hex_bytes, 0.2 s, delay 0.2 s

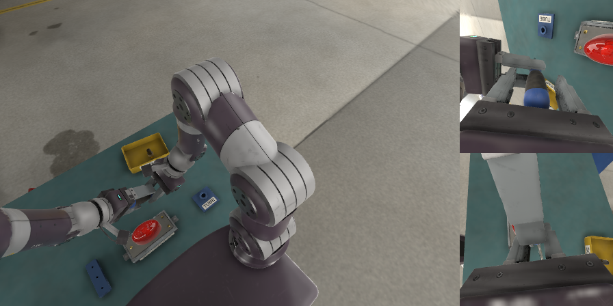R -244 638 295, -64 71 -28, -64 -29 71, 27. L -256 615 274, 40 70 59, -67 66 -33, 70. Base. Camera 859, 0 82 58, 100 0 0

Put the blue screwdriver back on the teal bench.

7FC8007FD800800800D2D8037FD64680080080041C800800800
